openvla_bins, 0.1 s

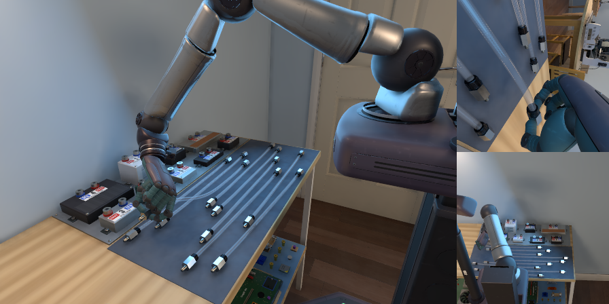R -189 149 618, -47 86 -21, 84 35 -42, 6, tips 18 32 107, 19 61 108, 7 45 63, -10 42 56, -22 42 51. Base. Camera 451, -3 -91 -40

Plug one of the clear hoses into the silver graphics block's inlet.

130 115 142 139 128 128 0 128 128 128 128 128 128 128 128 128 128 128 128 128 128 128 128 128 128
